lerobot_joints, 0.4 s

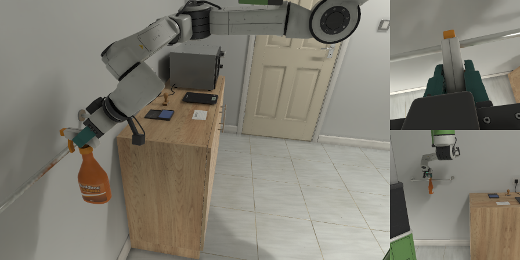R joints -34 87 -100 88 -142 75 -89, 560 617 266, 54 52 -67, 69 -72 -1, 28. Torso joints 550. Camera -32 710 584, 70 -53 -47, -58 -81 4
{"j1.pos": -34.4, "j2.pos": 87.1, "j3.pos": -100.3, "j4.pos": 88.1, "j5.pos": -141.8, "j6.pos": 74.9, "j7.pos": -89.0, "grip.pos": 30, "t1.pos": 550.2}

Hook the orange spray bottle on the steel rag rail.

{"j1.pos": -37.1, "j2.pos": 86.3, "j3.pos": -99.9, "j4.pos": 77.8, "j5.pos": -141.4, "j6.pos": 68.7, "j7.pos": -94.5, "grip.pos": 0, "t1.pos": 550.3}
